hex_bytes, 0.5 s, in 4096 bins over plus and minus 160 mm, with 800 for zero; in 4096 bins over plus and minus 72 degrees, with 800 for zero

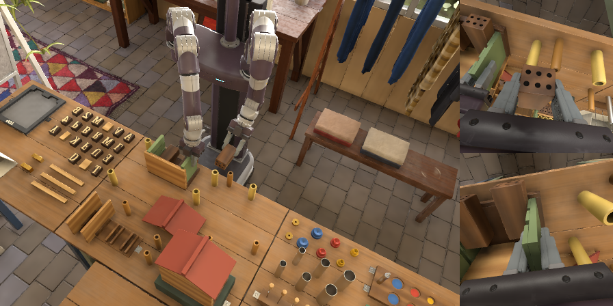R -88 1243 887, -6 99 -12, 89 0 -46, 18. L 77 1178 910, -37 80 -48, 86 11 -49, 48. Base. Camera 1352, 5 80 60, 100 -6 0

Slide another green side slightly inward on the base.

81180084580080A801E8480080080080080080094B800800800
